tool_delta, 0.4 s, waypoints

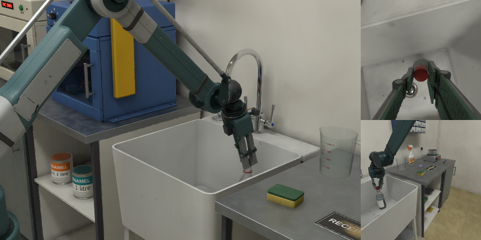R 248 852 1957, 25 95 21, 46 8 -89, 33. Camera 1128, 0 34 94, 100 0 0

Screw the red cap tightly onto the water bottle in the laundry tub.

R508498506499494500490
